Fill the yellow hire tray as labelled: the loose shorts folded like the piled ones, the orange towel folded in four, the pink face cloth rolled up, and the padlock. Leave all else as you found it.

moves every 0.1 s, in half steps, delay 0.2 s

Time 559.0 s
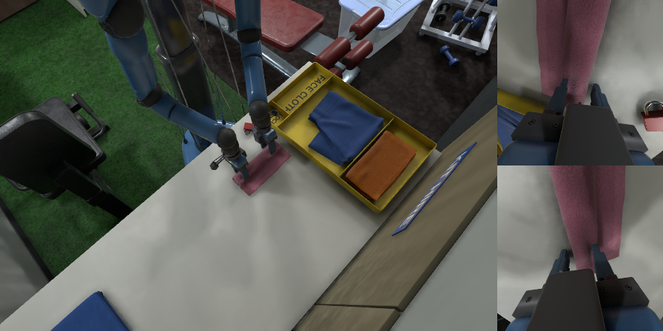C566 R484796373519596480568472432048e404719421 L513795402517596478433528569048e494720492

hold
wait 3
R500506500499500498492 L500506500496500499492
R502506499495500495488 L502506499493500496488
R503506497493500494500 L502508499493500494500
R503508495494500492484 L506506493491500494494
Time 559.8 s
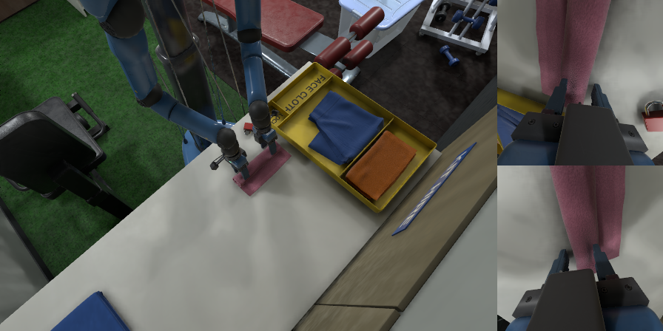C566 R484795373520596479567471432049e403718421 L513795402518596477433529568046e494720493

R508508492492500492500 L506506493493500494500
R508504494493500494495 L509506490493500494494
R508506492494500492500 L508506492491500494500
R506504491494500492496 L508506494492500492496
R509506490491500494500 L508506492492500492500
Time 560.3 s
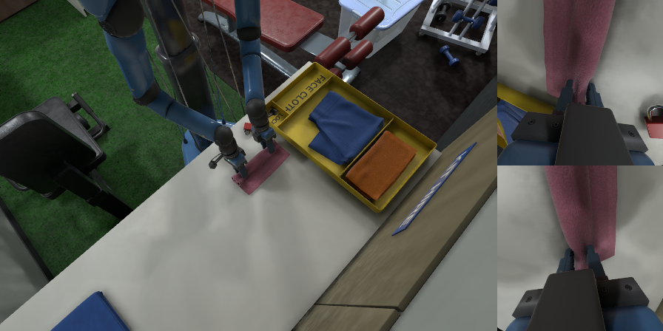C566 R485796373526593474565463434029e401718422 L513796401523593472435537566028e494720495

R508504492493500494493 L508506492493500494493
R508504492494500492500 L511506490493500494500
R506504491493500494497 L508504492493500494497
R506502493495500495500 L506502493493500494500
R505498495495500495497 L507500496495500495497
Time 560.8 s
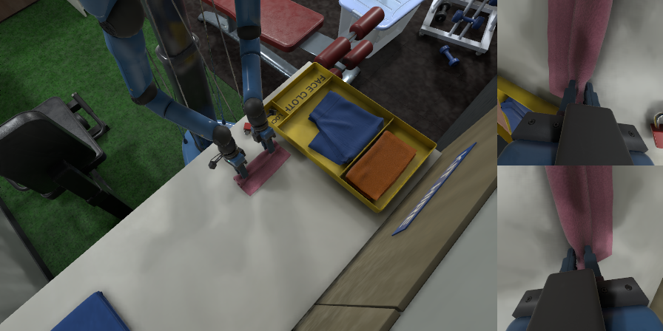C566 R486796372532589467563454437018e399718423 L515796400529589465437545563018e494720496

R503498495501500502500 L505498497502500500500
R501496496510500511497 L502498499510500509497
R500496498518500519500 L502496499518500519500
R500496498525500525497 L502496499525500525497
R500496498526500527500 L502496500528500527500
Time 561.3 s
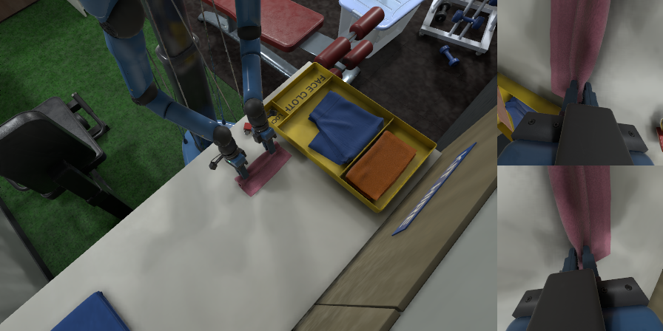C566 R487795371529591470564458435014e402718421 L515795399527591468436542564014e494720494

R502494499526500527497 L502496500528500527497
R502494499527500525500 L502494499525500525500
R502494499525500525500 L500494498523500522500
R500494498523500524500 L502494499523500522500
R503492497522500522500 L502492499523500522497
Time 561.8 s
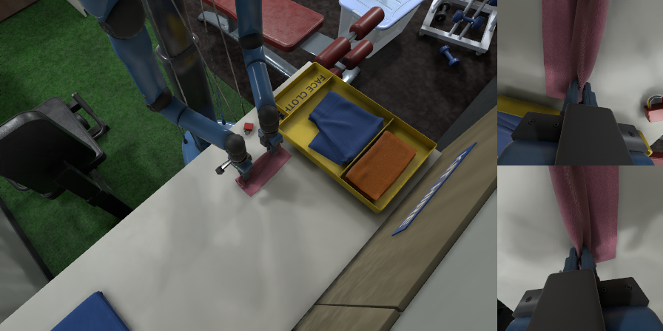C566 R487793370506600494570492429011e418720414 L516793399504600491430509571012e497719479

R503492497522500522500 L503492497522500522500
R502494499520500521500 L503494497522500520500
R502494499520500519500 L502494499520500519500
R500494498518500519500 L502494499518500519500
R500494498516500518500 L500494498519500517500
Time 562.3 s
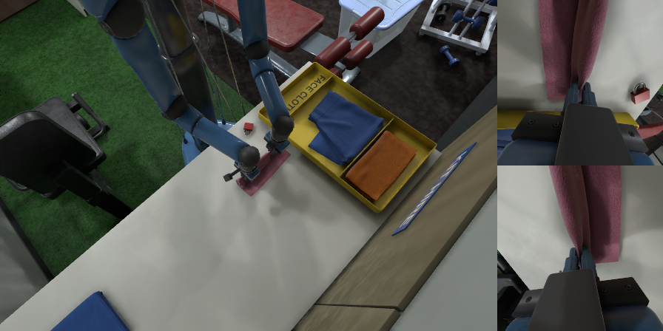C566 R488792370486598514569520430011e432719404 L516792398484598512431480570011e503716464

R500496500517500516500 L500496498517500516500
R500498500517500516500 L500498500517500516500
R500500500517500516500 L500500502517500516500
R500500502517500516500 L500500502517500516500
R498500501515500516500 L500500502515500514500
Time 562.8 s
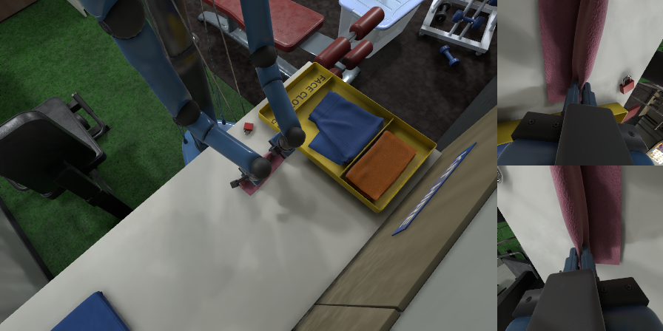C566 R488791369470591530564542436011e444715395 L517791398468591527436458564011e509710451

R497500503515500514500 L497500503515500514500
R497500503514502512500 L495500505513500513500
R498500501508500508500 L498500501508500508500
hold
L500498502
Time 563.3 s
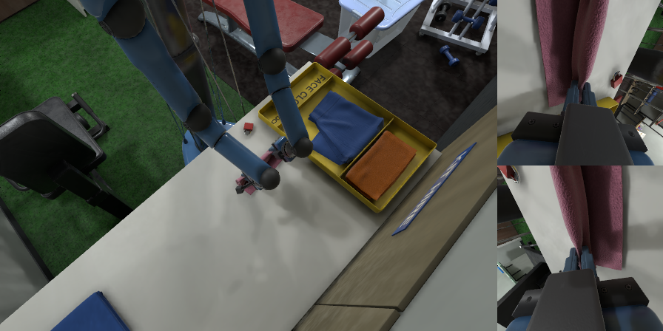C566 R487791370459581542557559443011e453709388 L516791398456581539443441557011e516701438

hold
hold
hold
hold
R500502498 L500502498
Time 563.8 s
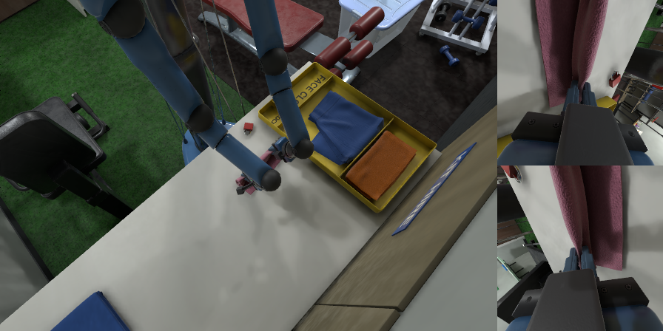C566 R487791370459581542557559443011e453709388 L516791399456581539443441557011e516701438

R502502499501500502500 L503504497501500502500
R503502497 L503502497
R503504497501500502506 L505500497501500502505
R503502497 L505502497
R503500497500500500511 L505500495500500500511e515462464
